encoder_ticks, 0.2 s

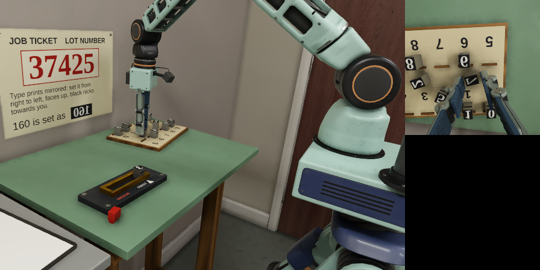R joints -17 50 -29 82 27 55 -41, 610 -13 44, 1 0 -100, -38 92 0, 32. Torso joints 366. Base. Camera 8 758 377, 42 -84 -33, -87 -48 10
1851,2615,1715,2986,2358,2668,1576,32,366,0,0,2048

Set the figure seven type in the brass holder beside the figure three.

1851,2615,1715,2985,2358,2669,1576,11,366,0,0,2048
